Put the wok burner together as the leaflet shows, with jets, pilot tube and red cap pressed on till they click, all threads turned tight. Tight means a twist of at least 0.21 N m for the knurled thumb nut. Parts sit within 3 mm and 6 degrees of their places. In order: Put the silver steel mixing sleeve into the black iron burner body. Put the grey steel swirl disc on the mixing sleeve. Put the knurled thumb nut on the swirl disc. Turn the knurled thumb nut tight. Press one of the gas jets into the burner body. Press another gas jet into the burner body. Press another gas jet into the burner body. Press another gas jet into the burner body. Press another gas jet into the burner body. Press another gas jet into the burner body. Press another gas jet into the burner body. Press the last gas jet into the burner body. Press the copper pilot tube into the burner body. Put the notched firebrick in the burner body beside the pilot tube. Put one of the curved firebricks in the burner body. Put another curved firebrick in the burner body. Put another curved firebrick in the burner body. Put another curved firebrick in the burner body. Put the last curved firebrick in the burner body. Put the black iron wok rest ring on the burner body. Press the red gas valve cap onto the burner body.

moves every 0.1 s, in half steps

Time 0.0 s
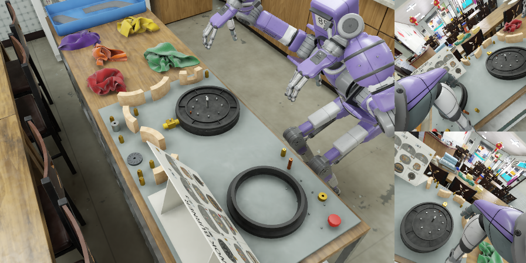C546 R517671533500600500409500459096t515488623i521606624m504606625r487607622e551674596 L579670457500600500591500541096t515512623i521394624m504394625r487393622e636669420

hold
hold
R500500496496500498500
R502502492492502496500
R506504488486504494500e502502508
R508502482480504490500e504502512
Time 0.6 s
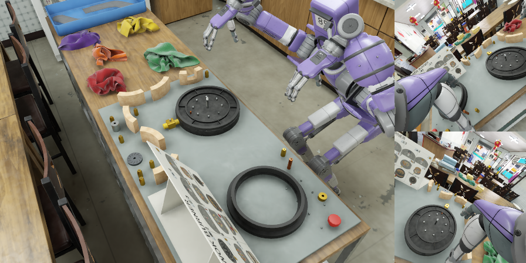C546 R518672530504600492408500461096t515488623i521606624m504606625r487607622e551675597 L579670457500600500591500541096t515512623i521394624m504394625r487393622e636669420

R510500478476504486500e504504514
R514500474470506482500e502506514
R518500470464508478500e502510518
R520496468460510472500e504510520
R524488466456512464500e506510522
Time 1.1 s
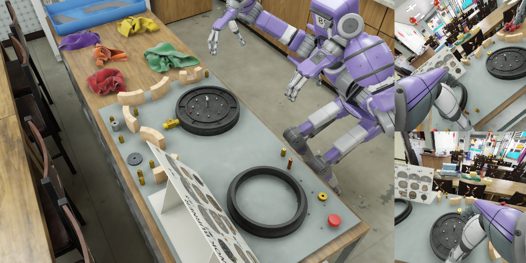C546 R524671521524589460406510466096t515488623i521606624m504606625r487607622e551677601 L579670457500600500591500541096t515512623i521394624m504394625r487393622e636669420

R528480468452514458500e506514524
R530472468450516452500e508514526
R530464470446518442500e510512528
R530454476445520434500e510516530
R526444484443520424500e510520532
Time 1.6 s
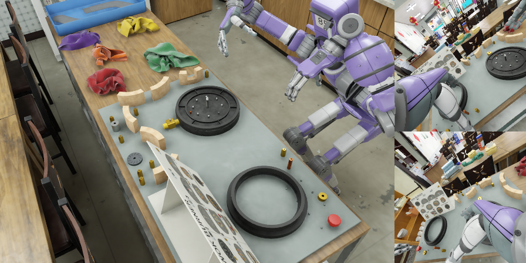C546 R532661512547546425413540470096t515488623i521606624m504606625r487607622e553680608 L579670457500600500591500541096t515512623i521394624m504394625r487393622e636669420

R516436494443520414500e512518532
R506428506443518406500e514516532
R494422518441518394500e516524536
R480420530443514386500e516524534
R464424542441510378500e518524534
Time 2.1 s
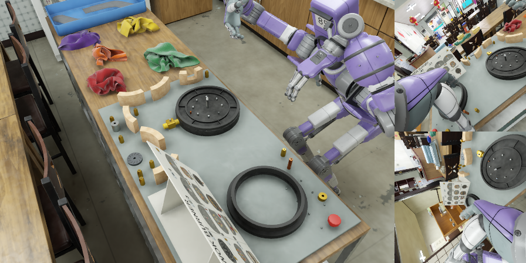C546 R531635516527450418476579444096t515488623i521606624m504606625r487607622e557685617 L579670457500600500591500541096t515512623i521394624m504394625r487393622e636669420

R450430548437506375500e520518532
R444444544437502383500e516518526
R450466528445502406500e508518516
R456488508453506426500e502510506
R464502490461510438500
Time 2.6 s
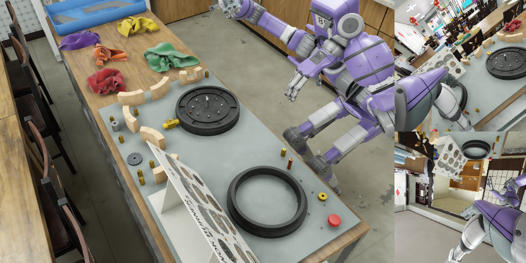C546 R516623524463421451530539413096t515488623i521606624m504606625r487607622e560690623 L579670457500600500591500541096t515512623i521394624m504394625r487393622e636669420

R476512476466510442500
R488518466467502434500
R498518464465494424500
R496516470459490412500e480488470
R484520486455492406500
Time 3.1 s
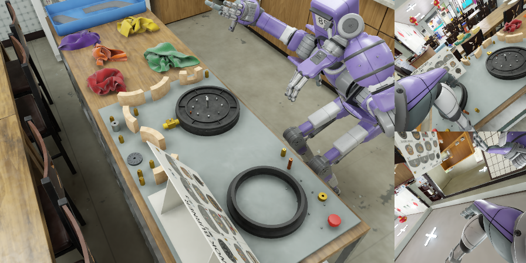C546 R510629517412460474538476411096t515488623i521606624m504606625r487607622e556687617 L579670457500600500591500541096t515512623i521394624m504394625r487393622e636669420

R468532502457500402500
R462544518463508406500e488490478
R466558526469512408500e490494482
R478572524475512408500e492494484
R498576520483512414500e492494484
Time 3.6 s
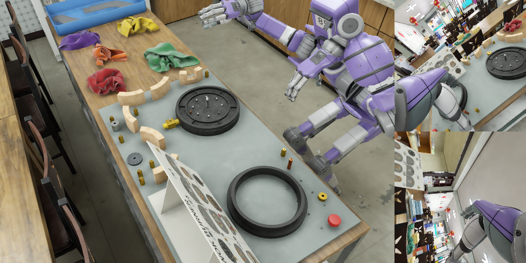C546 R502648522410539483487437424096t515488623i521606624m504606625r487607622e553685611 L579670457500600500591500541096t515512623i521394624m504394625r487393622e636669420

R514576516491512420500e492494484
R530572516495510424500e494494486
R542568514499508430500e494494486
R550560514503506436500e494494486
R558554512507504440500e494494486
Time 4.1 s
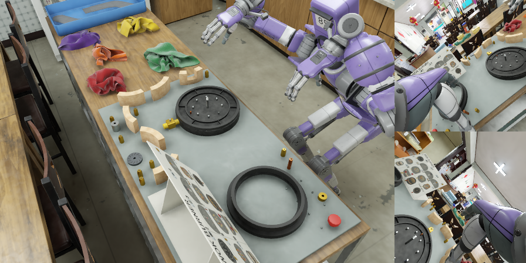C546 R514669526453587488444460427096t515488623i521606624m504606625r487607622e552684608 L579670457500600500591500541096t515512623i521394624m504394625r487393622e636669420

R558548510510500446500e492496482
R554538506510496454500
R550530502510492462500
R544524500510492468500
R538518500508492474500
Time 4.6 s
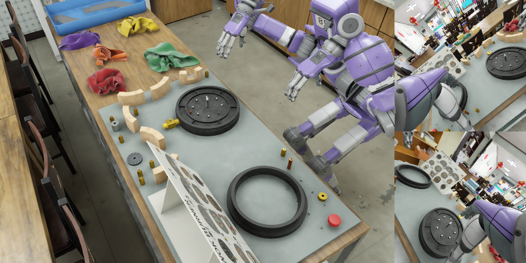C546 R529678528489599496438490422096t515488623i521606624m504606625r487607622e550683604 L579670457500600500591500541096t515512623i521394624m504394625r487393622e636669420

R530512500508492480500
R522508500506492484500
R516506498504494488500
R508504500
hold
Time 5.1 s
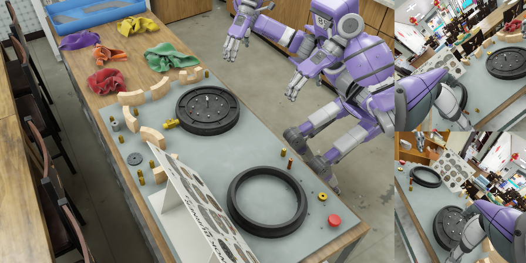C546 R534680528500600500442500419096t515488623i521606624m504606625r487607622e549683602 L579670457500600500591500541096t515512623i521394624m504394625r487393622e636669420

hold
R500500500
hold
L502502500
L514508504500506500500
L530514508500514500500
L542522510500524500500
L544530512500532500500
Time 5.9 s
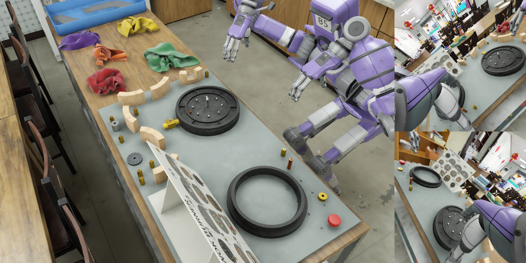C546 R534680528500600500442500419096t515488623i521606624m504606625r487607622e549683602 L585673459500600500595500531096t515512623i521394624m504394625r487393622e640672417

L536540510500534500500
L524548508500534498500
L516556506500536498500
L510558502502536500500
L508556500502534500500
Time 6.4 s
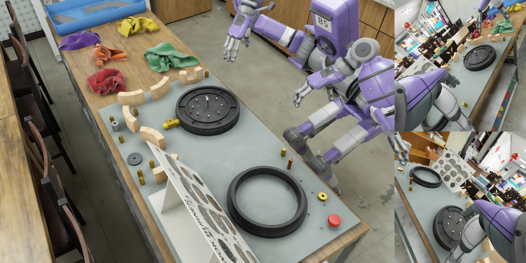C546 R534680528500600500442500419096t515488623i521606624m504606625r487607622e549683602 L591687461500600500600500498096t515512623i521394624m504394625r487393622e648684410

L506558502500534498500e536542484
L502558502500534500500
R500500500 L502556500500532500500
L502550498500526500500
L500542500502518500500
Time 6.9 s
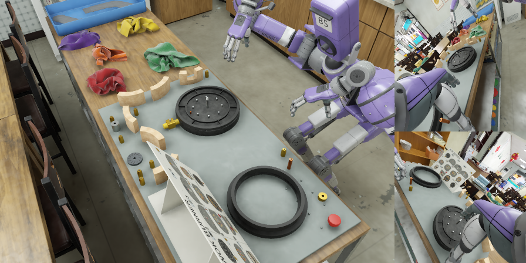C546 R534680528500600500442500419096t515488623i521606624m504606625r487607622e549683602 L592702461500600499595500469096t515512623i521394624m504394625r487393622e657695407

L500522502502508500500
L500506500500502500500
hold
hold
R502496500e494506492 L500496500
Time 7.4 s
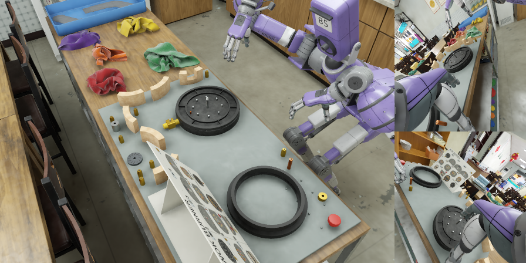C546 R534680528500600500442500419096t515488623i521606624m504606625r487607622e549683602 L592705461500600500594500465096t515512623i521394624m504394625r487393622e659697407

R502482500e490500482 L502482502e488496500
R502466500e492486478 L502466502e482490502
R504454502e496474480 L502456500e480478504
R502448502e496470476 L502448500e474474506
R500450500e498468480 L500450500e480472506
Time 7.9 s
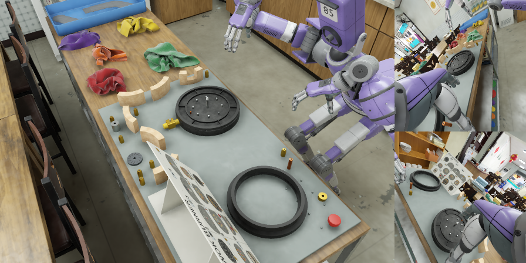C546 R535668529500600500442500419096t515488623i521606624m504606625r487607622e548679597 L593693462500600500594500465096t515512623i521394624m504394625r487393622e654693408

R500454498e502466486 L498454500e490468506
R500460500e504468490 L500460500e496468506
R498460500e504468490 L498458500e494468506
R498460498e502468488 L498460500e492470506
R498462498e502470488 L498462498e492472506
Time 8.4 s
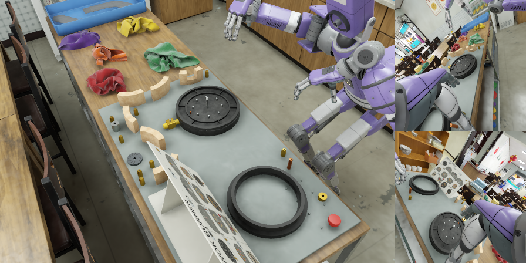C546 R535657529500600500442500419096t515488623i521606624m504606625r487607622e549669593 L593682461500600500594500465096t515512623i521394624m504394625r487393622e651684410

R498474498e500480490 L498472498e494480506
R496488498e496492490 L498486500
Re498502494
L500502500
hold
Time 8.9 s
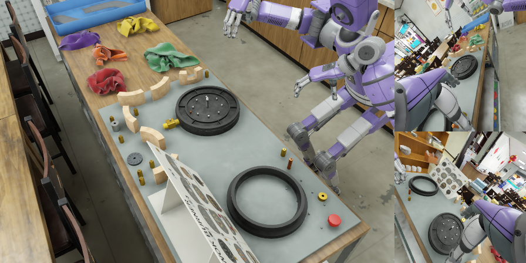C546 R534654528500600500442500419096t515488623i521606624m504606625r487607622e548667591 L592680461500600500594500465096t515512623i521394624m504394625r487393622e651681410

hold
hold
B501498503
B503495509
B506490517
B509485524
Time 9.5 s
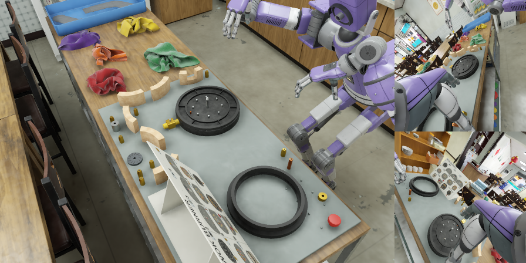C546 R533654526500600500444500417096t515488623i521606624m504606625r487607622e545666589 L593679461500600500595500468096t515512623i521394624m504394625r487393622e652681411

B512481532
B515477539
B517474545
B519471549
B520469553
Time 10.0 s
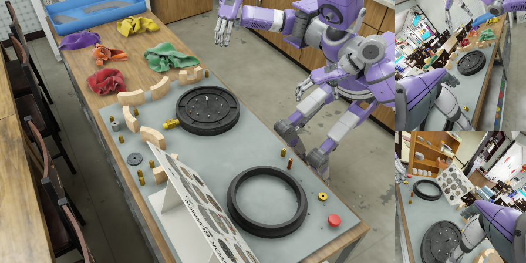C546 R523654514500600500457500410096t515488623i521606624m504606625r487607622e526666578 L592679459500600500598500483096t515512623i521394624m504394625r487393622e659681419

B521467557
B523465560
B524464561
B524464562
B523466560
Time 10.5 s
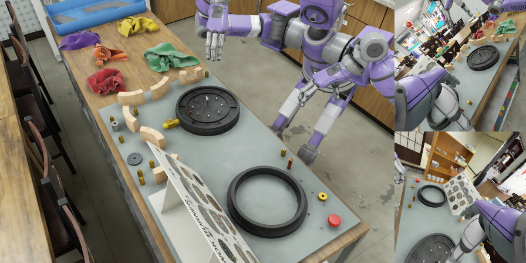C546 R514654496500600500477500403096t515488623i521606624m504606625r487607622e501666556 L593679456500600500600500503096t515512623i521394624m504394625r487393622e667681432

B522467557
B521468555
B519470552
B517474545
B515476541
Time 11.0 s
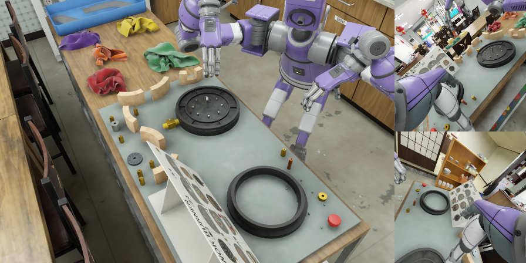C546 R508654474500600500499500400096t515488623i521606624m504606625r487607622e484666533 L594679452500600500597500525096t515512623i521394624m504394625r487393622e672681445

B513480534
B510484526
B507489519
B504493512
hold
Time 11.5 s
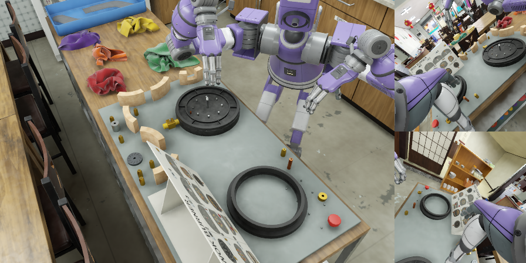C546 R508654464500600500509500400096t515488623i521606624m504606625r487607622e478666521 L595679451500600500594500534096t515512623i521394624m504394625r487393622e673681450

hold
hold
hold
hold
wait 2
Ri501500500r500487501
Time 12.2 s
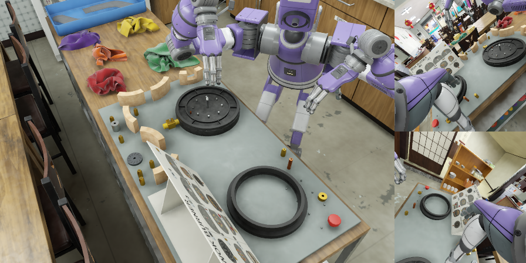C546 R508654464500600500509500400096t515488623i521606624m504606625r487607622e478666521 L595679451500600500594500534096t515512623i521394624m504394625r487393622e673681451

Ri502500500m501500500r500460494
Rm502500500r502438468
Ri502500500m502500500r503448451
Rr503474452
hold
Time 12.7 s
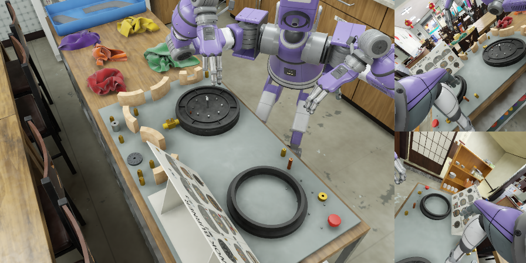C546 R508654464500600500509500400096t515488623i523605624m506606625r490542584e478666521 L595679451500600500594500534096t515512623i521394624m504394625r487393622e673681451

hold
R482508504t500501500i500497501m500499500r500500497e488504520
R462520508t500506501i500490501m500493500e476504542
R438532513500504500500t500511501i500485501m500488500e467506566
R422540515500506500500t500515501i500488500m500488500e467508584 Le504498502
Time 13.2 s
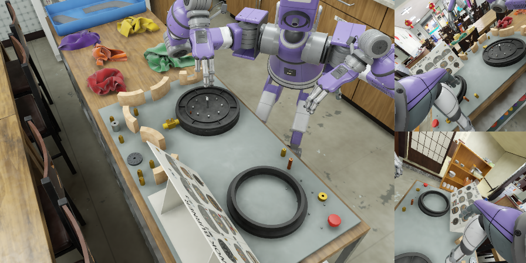C546 R502657465500600500508500400094t515491624i524599626m506603625r490540566e473667530 L595679451500600500594500534096t515512623i521394624m504394625r487393622e673681451

R410546517500506500500t500513501i500490500m500488500e473518576
R402548519500508500500t500512500i500489500m500488500e479530566
R402550519500508500500t500506500i500495500m500488500e486530556
R406548519500508500500t500504500i500496500m500495500 Le496502498
R406550521500508500500t500504500i500498500m500495500
